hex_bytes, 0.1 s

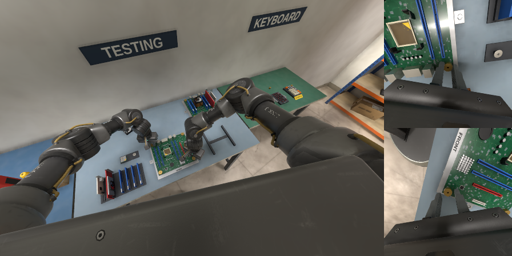R 10 753 279, 0 100 0, -85 0 52, 31. L -265 768 370, 0 100 0, -100 0 -4, 19. Base. Camera 814, 0 84 55, 100 0 0

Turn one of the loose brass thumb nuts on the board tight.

7FE80283F800800800DE87FF80080080B80EAB9FF3800800800
